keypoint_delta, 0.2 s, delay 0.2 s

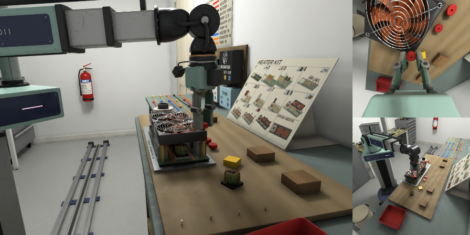R 62 151 569, 0 100 0, 76 0 66, 24. Base. Camera 276, -1 24 97, 100 3 0

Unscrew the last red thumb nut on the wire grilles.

R500500500480500554520500446 B500500500
